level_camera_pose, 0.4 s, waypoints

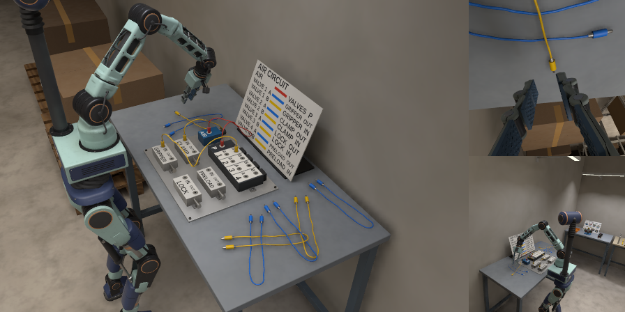R -205 1050 1808, -37 86 35, -70 -1 -71, 31. Base. Camera 1161, 0 61 79, 100 -1 0
R449763702463586535430499429031 B500500500

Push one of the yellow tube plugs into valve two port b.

R446773700462585538429499430031
